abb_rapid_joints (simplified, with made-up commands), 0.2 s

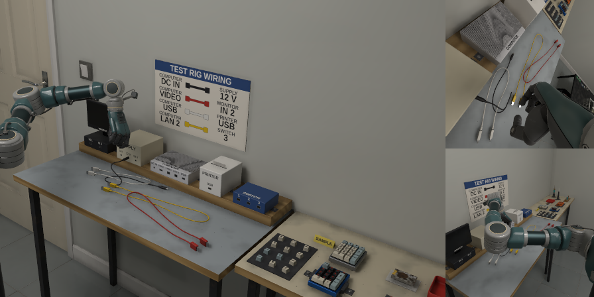R joints 98 24 75 98 66 96 -142, 187 -584 159, 37 25 -90, -89 -19 -42, 11, tips 18 28 107, 17 66 108, 7 43 74, -10 40 66, -21 39 60. Torso joints 590. Base. Camera -1449 115 903, 74 -55 -39, -58 -81 5
MoveAbsJ [98.5,24.0,74.7,97.7,66.5,96.5,-142.4], v10, fine, tool0;
g_MoveTo 11.5;
Set_thumb [17.9,28.0,106.8];
Set_index [17.4,65.7,107.7];
Set_middle [6.6,43.3,74.2];
Set_ring [-9.7,40.2,66.0];
Set_little [-21.4,39.3,59.6];
Set_torso [590.0];
Set_base [0.0,0.0,0.0];

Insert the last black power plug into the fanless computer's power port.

MoveAbsJ [97.5,25.0,74.9,99.0,68.0,95.0,-139.6], v80, fine, tool0;
g_MoveTo 2.9;
Set_thumb [17.4,32.0,104.8];
Set_index [17.9,61.2,105.8];
Set_middle [6.6,43.4,73.3];
Set_ring [-9.7,40.3,65.5];
Set_little [-20.9,39.5,58.8];
Set_base [0.0,0.1,0.0];
